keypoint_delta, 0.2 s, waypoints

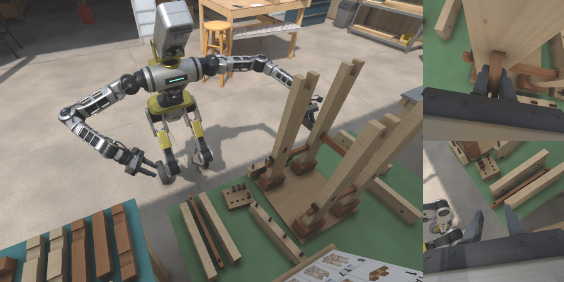R -266 763 576, 73 68 1, 3 -2 -100, 39. L 538 753 858, 30 74 -61, -90 0 -43, 19. Base. Camera 1077, -1 71 71, 100 1 0

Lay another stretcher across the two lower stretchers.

R500500500 L500500500517500508483500492
